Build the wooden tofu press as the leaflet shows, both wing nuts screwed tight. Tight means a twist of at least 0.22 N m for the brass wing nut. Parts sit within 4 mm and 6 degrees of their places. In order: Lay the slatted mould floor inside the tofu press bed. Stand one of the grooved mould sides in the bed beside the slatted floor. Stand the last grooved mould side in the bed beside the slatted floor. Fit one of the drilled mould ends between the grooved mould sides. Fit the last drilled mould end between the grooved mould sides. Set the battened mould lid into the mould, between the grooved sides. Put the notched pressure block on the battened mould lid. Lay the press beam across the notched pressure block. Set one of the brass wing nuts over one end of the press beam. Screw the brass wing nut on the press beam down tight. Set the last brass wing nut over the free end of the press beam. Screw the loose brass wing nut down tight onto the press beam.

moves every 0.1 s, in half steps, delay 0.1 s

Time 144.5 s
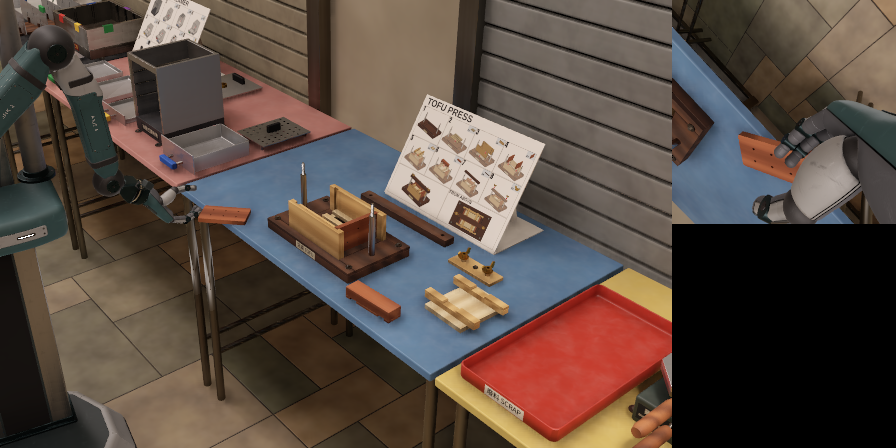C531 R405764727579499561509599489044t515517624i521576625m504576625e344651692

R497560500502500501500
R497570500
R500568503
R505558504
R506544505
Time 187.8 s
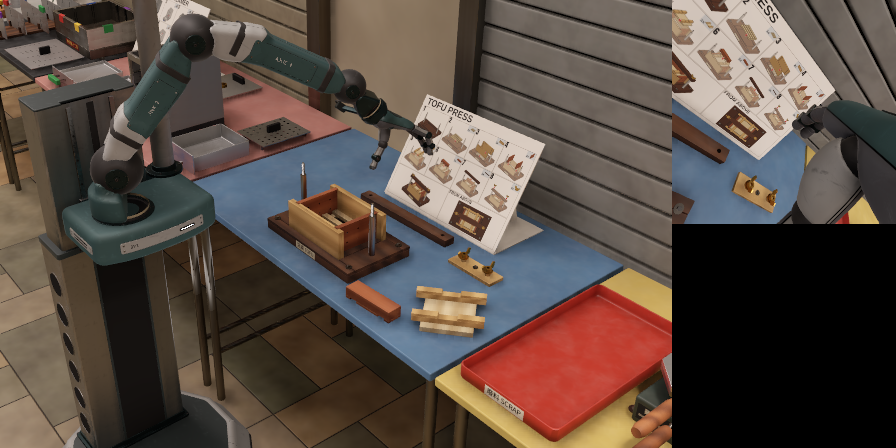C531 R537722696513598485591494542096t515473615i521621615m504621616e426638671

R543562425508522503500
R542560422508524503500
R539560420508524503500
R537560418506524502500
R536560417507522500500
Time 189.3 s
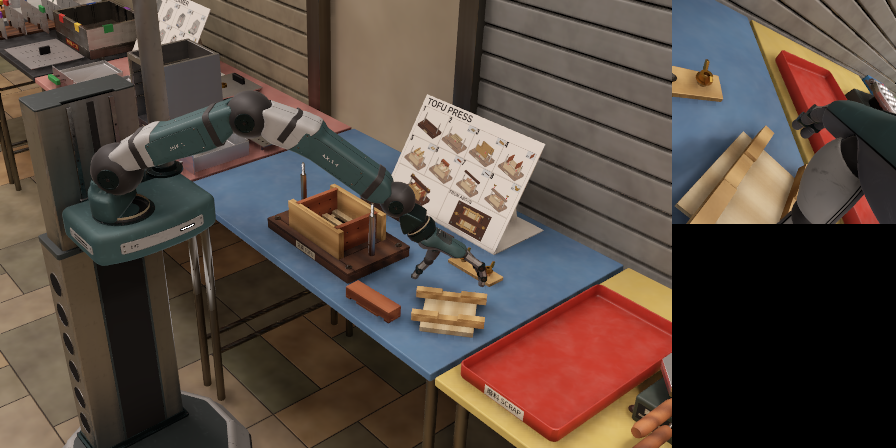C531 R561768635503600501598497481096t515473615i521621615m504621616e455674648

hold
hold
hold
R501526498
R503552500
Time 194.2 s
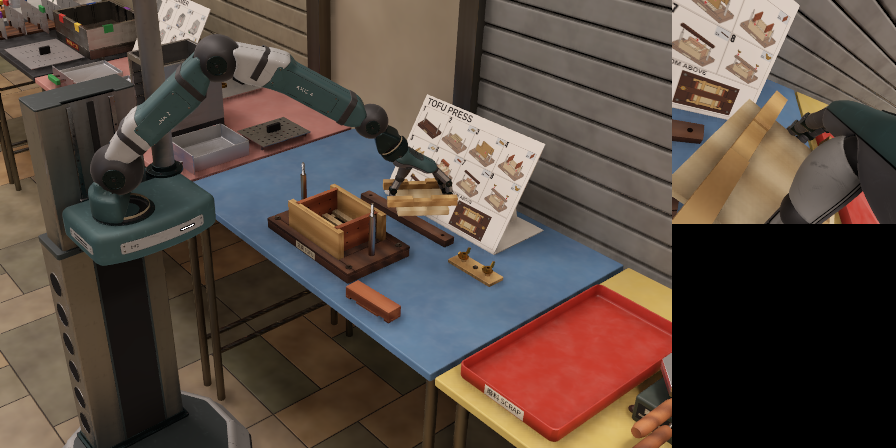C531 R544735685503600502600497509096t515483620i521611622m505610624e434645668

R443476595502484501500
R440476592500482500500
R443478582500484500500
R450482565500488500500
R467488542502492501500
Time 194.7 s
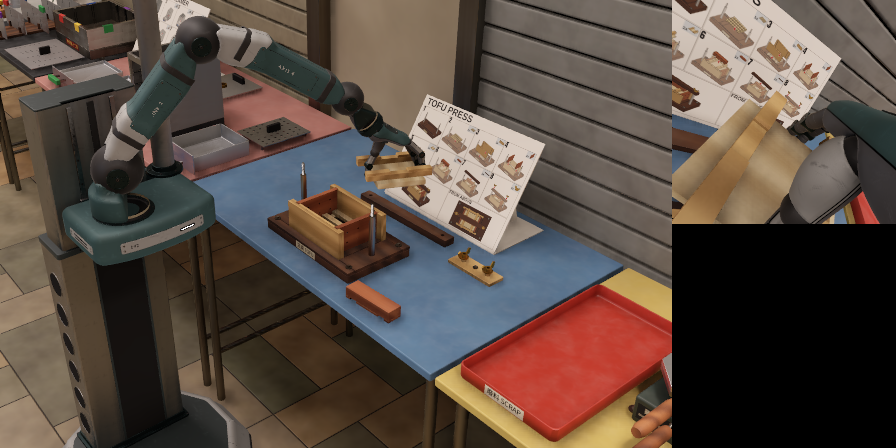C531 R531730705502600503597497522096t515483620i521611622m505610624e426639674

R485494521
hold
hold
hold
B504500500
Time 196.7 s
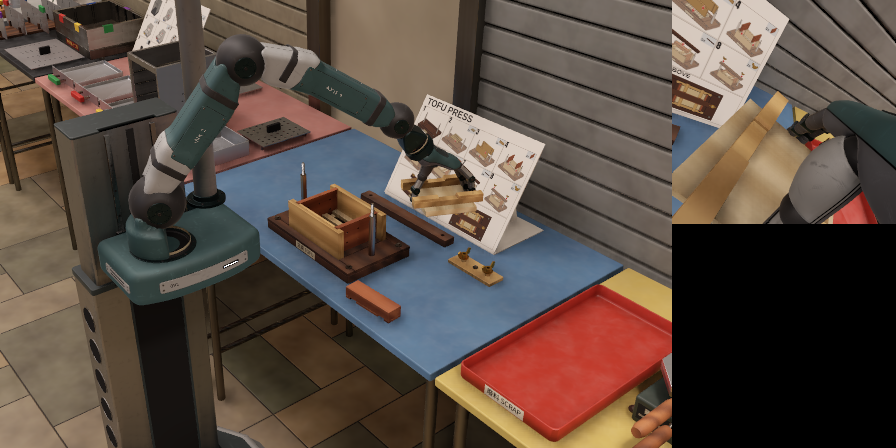C531 R558729668502600503598497522096t516482620i521610622m504609624e453638636

hold
hold
R485500517500496500500
R470502535500492500500
R451502556500488500500
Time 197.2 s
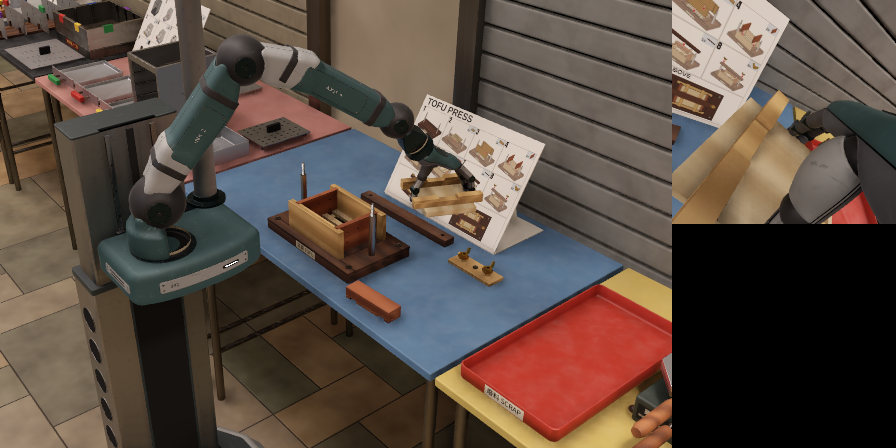C531 R557729669502600504597497523096t515482619i521609622m505609624e453637636

R439502567503486500500
R431504571503486500500
R426504570502484501500
R425504569502484501500
R424504566502484501500
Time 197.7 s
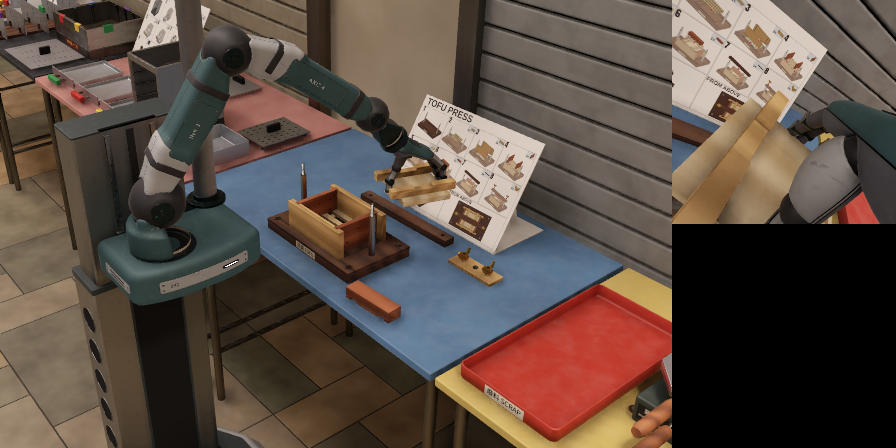C531 R542730685502600505594497534096t515482619i521609622m505609624e445634640

R422504562502484501500
R419504560502484501500
R416506557502484501500
R411506557502482501500
R409504553502482501500
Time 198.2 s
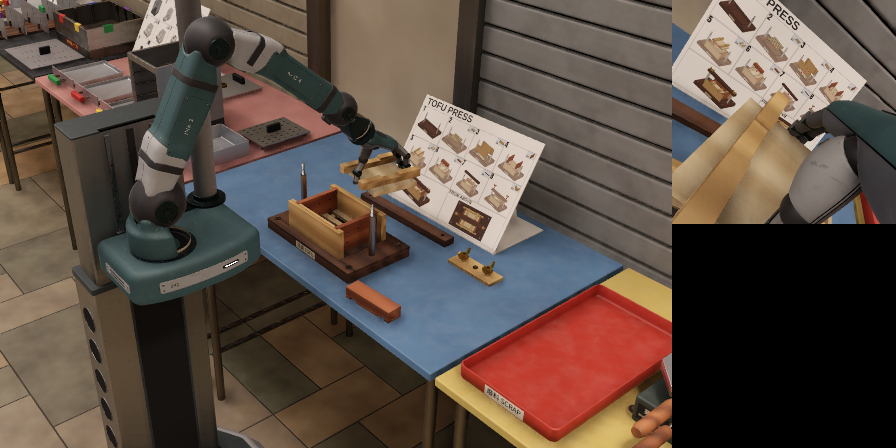C531 R522732701501600506588496547096t515482619i521609622m505609624e437630642

R410508548502482501500
R416524540502484501500
R426546533502486501500
R452570522
R476584512502496501500
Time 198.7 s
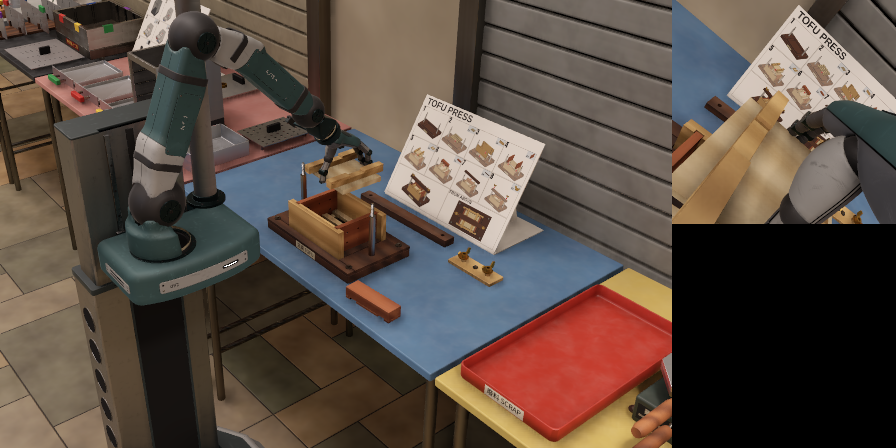C531 R500739712500600507579496561096t515482619i521609622m505609624e431629646

R491580506
R496560502
R497532500
hold
hold
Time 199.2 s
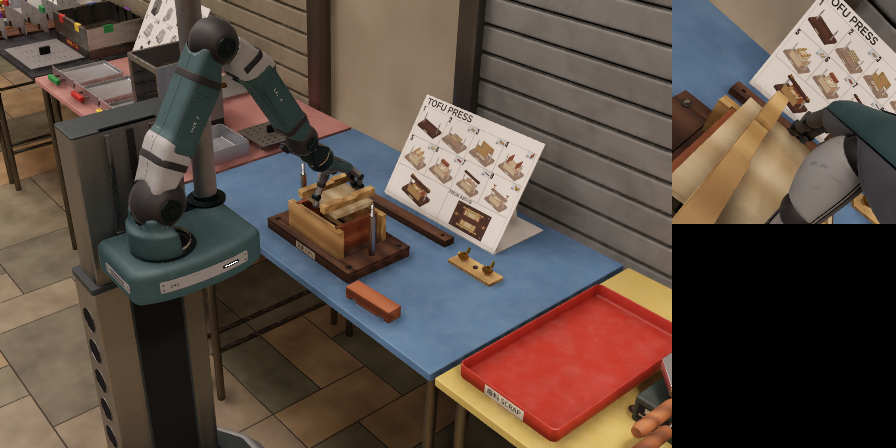C531 R498755713499600507579496561096t515482619i521609622m505609624e438634652

hold
R501500498t497508502m500493501
R501504496497498500500
R501506496
R500508497
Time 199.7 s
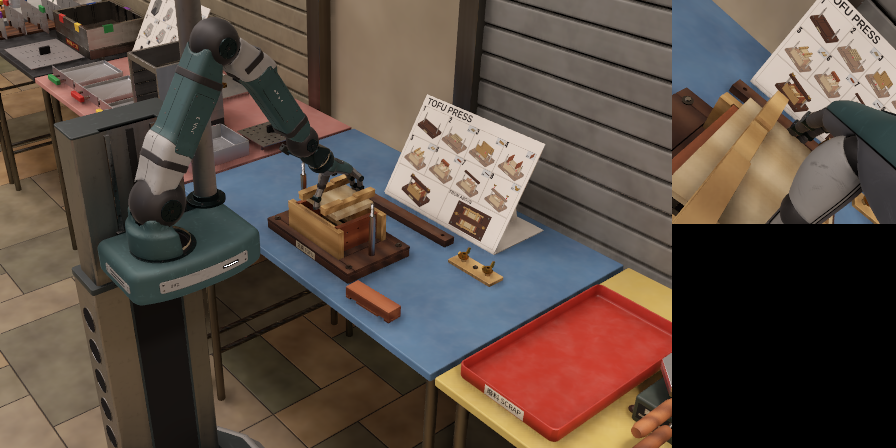C531 R498755713499600506578497562096t514482619i521609622m505609624e438634652

R500510497
R500512497
R500510497
R500510500t500507502
R500508500
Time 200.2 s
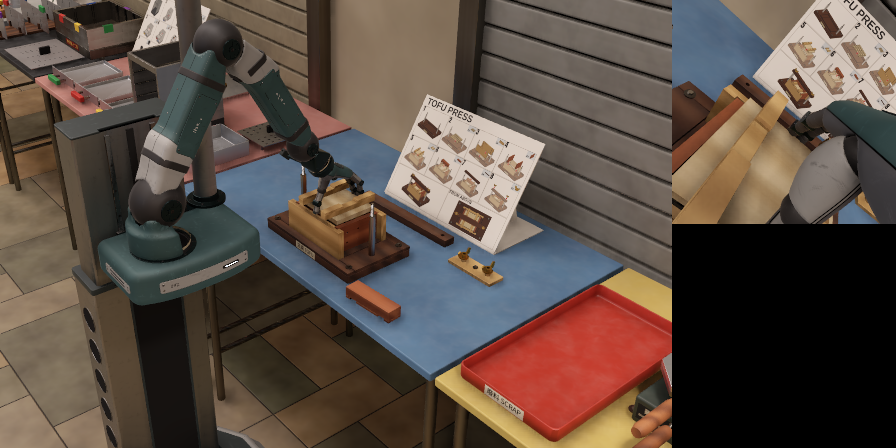C531 R498758712499600506579497562096t514482619i521609622m505609624e440635653

R500506500
hold
R498504499499500502500
R500504500
hold
R500502500
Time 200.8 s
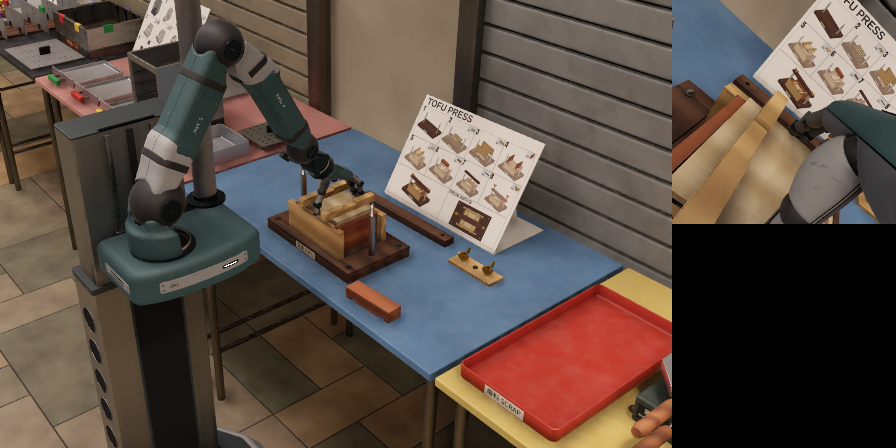C531 R499759712500600507578496562096t515482620i521609622m505609624e441636654

R498498499
R498494499
R500494500
hold
hold
hold
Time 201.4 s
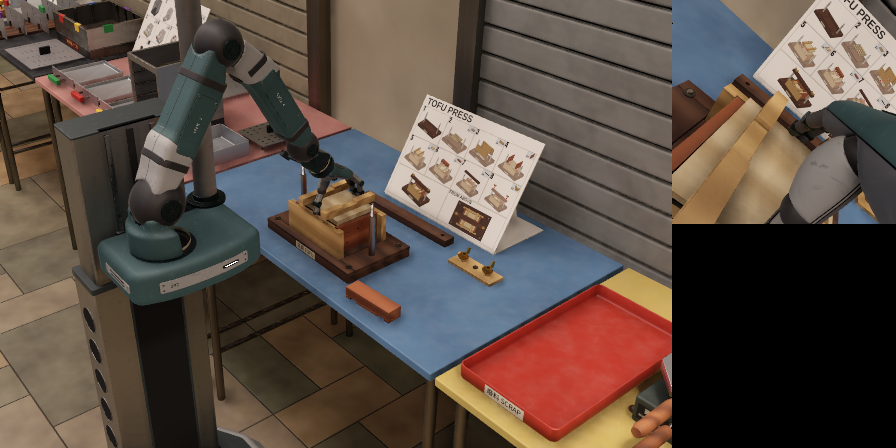C531 R498758712499600506579497562096t515482620i521609622m505609624e440635654

R499500502
R499506502499500502500
R499506502
hold
hold
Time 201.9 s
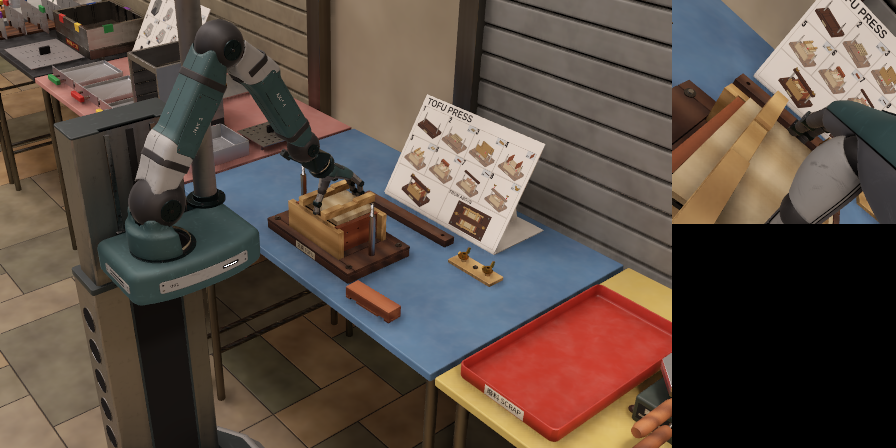C531 R498759713499600506578497562096t515482620i521609622m505609624e440636654

hold
Rt500505501i499492503m500495501
Rt500504501
Rt500503501i499493503m500496501
Rt500502500
Ri500493502
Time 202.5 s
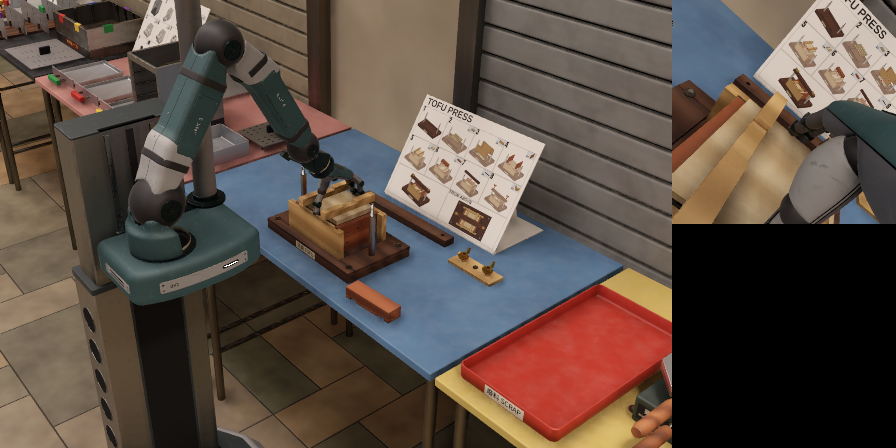C531 R498759713499600506578497562096t515481619i521610622m505609624e440636654

Ri500494502
R497504500t500503502m499497501
Rt500504502i500499501m499497501
R500500500500500500500m499496501
Rt500503501i500498501
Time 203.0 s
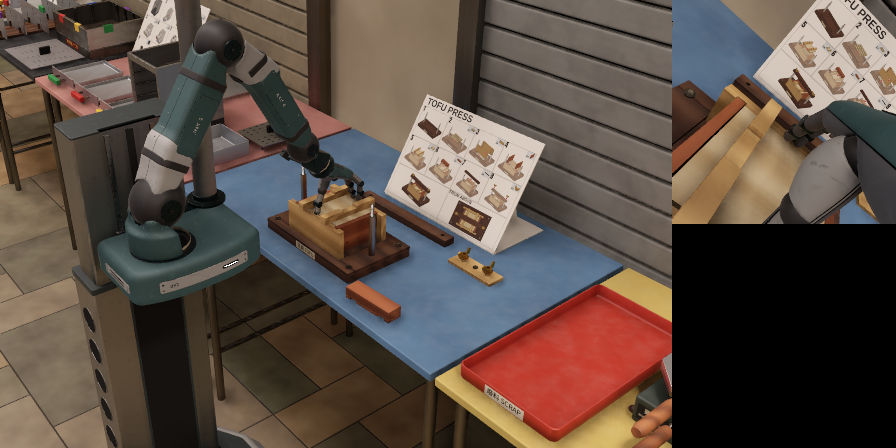C531 R499758713499600506578497562096t515486621i521603625m504607625e440636654

Rt500502501
Rm500497501
hold
Rt500499500i500502500m501500500
Rt499494498i501509496m500506497
Rt500489495i501516492m500510494
Rt505488494i500512493m500512493
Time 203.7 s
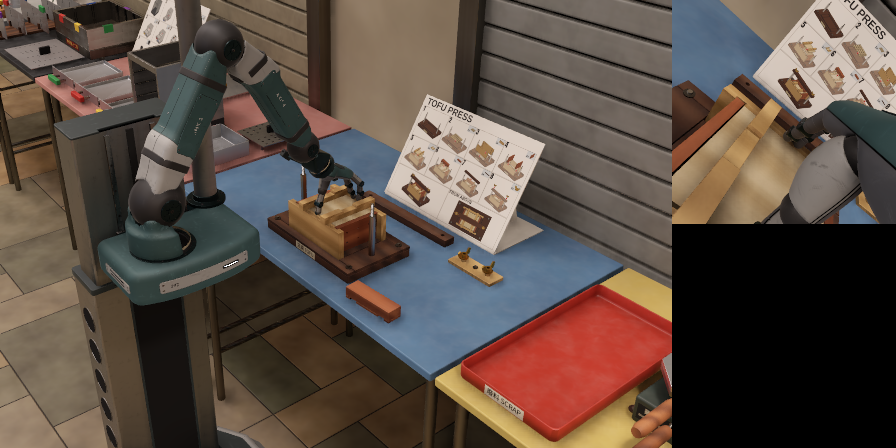C531 R499759713499600506578497562096t515482620i521607624m504610623e440636654

Rt500493495i500510493
Rt498497498i500505496
Rt497500499i500504497m500502499
Rt499500500
hold
hold
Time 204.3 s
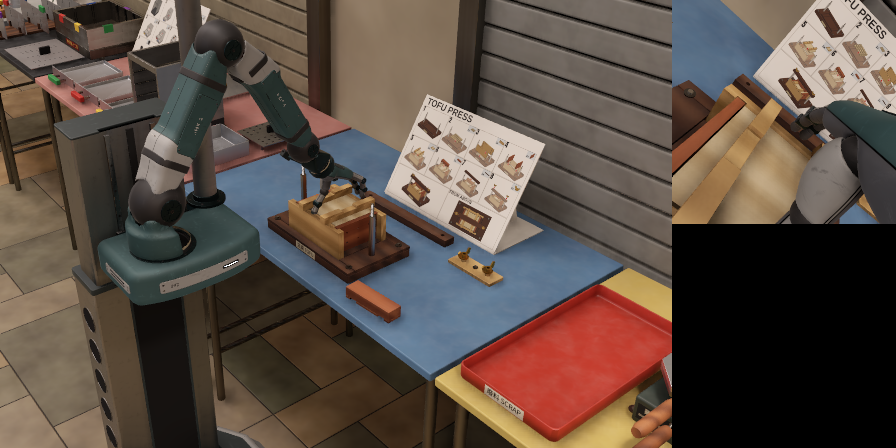C531 R499759713499600506578497562096t515475616i521618617m504619617e440636654

R498484499499500502500
R495466496497498500500t500502502i500494504m500494504
R489444487494490495500t500512507i500488507m500488507
R481434479490482490500i500488507m500488507
R477430473487476488500t500510505i500488506m500488505
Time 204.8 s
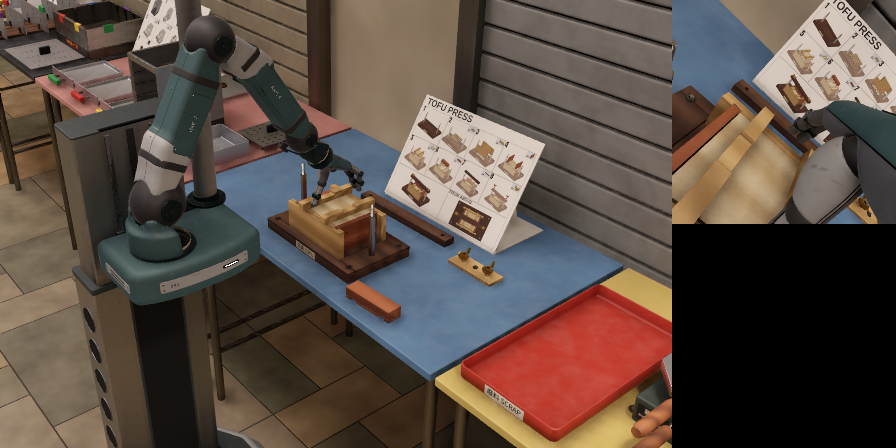C531 R497749710502600502574497567096t515483621i521609622m504609624e434631648

R474430474485474487500t500515503i500489503m500489502
R474432474485474487500i500490502m500488501
R476434475484474488500i500488500m500489500
R479444477487478491500t500512500i500490500m500489500
R485458484490484493500t500511500i500490500m500489500
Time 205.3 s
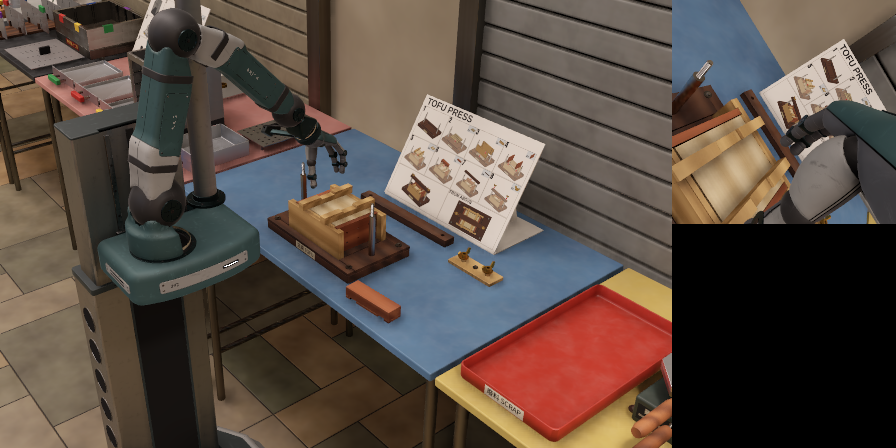C531 R491733704513599491558499581080t515498624i521593626m504594626e422625637

R491478491495492496500t500510500i500496500m500495500
Rt500503500i500497500m500495500
Rt500503500i500497500
R500500500i500499500m500498500
Ri500498500m500499500 B500500499
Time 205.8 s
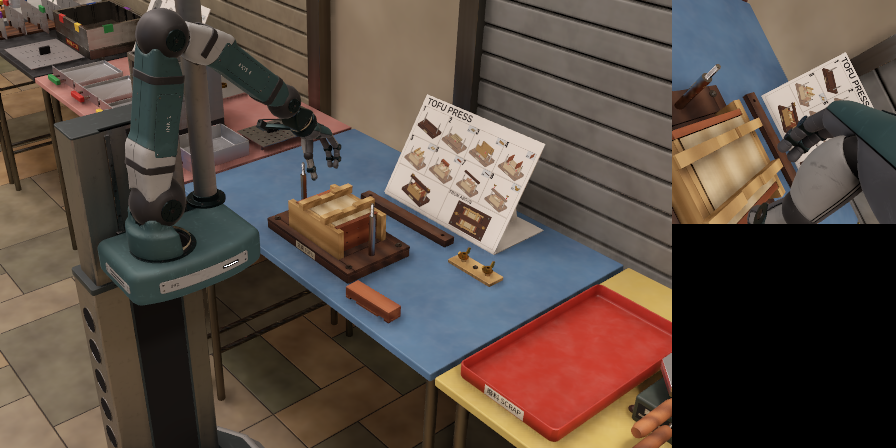C531 R490729702516598489554500584060t515510625i521585626m504584626e417624633

Rt500503500m500498500 B500500490
Rt500499500i500501500m500499500 B500500473
R501500498t500499500i500499500 B500500453
R502500497t500499500 B500500440
B500500436
